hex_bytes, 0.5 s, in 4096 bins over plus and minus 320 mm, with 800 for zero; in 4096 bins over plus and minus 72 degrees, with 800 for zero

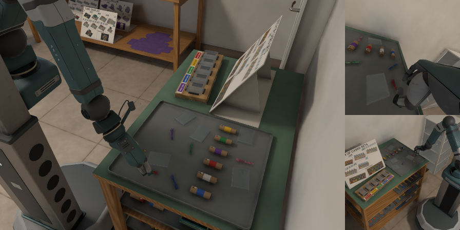R -81 658 481, 26 95 16, 53 0 -85, 11, tips 17 28 106, 17 66 107, 6 43 74. Base. Camera 694, 0 68 73, 100 0 0

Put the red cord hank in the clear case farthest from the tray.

7C58058DD7FF7F27F0E318008087FC8038007FD800800800800800800
